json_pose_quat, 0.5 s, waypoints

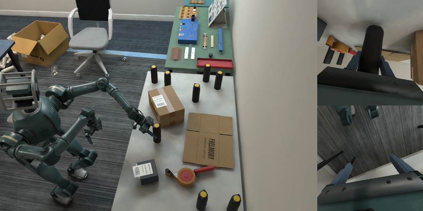R 413 57 185, 0 0 -100, 0 100 0, 110. L 745 256 103, 77 0 -64, 0 100 0, 51. Base. Camera 1181 -686 1496, -27 62 -73, 93 36 -4
{"right": {"position": [0.413, 0.057, 0.185], "rotation": [0.000, 0.000, -1.000, 0.000], "gripper": 0.110}, "left": {"position": [0.745, 0.256, 0.103], "rotation": [0.423, -0.001, 0.906, 0.000], "gripper": 0.051}, "base": [0.000, 0.000, 0.000]}

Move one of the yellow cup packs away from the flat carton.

{"left": {"position": [0.616, 0.351, 0.127], "rotation": [0.421, -0.083, 0.903, 0.038], "gripper": 0.049}}
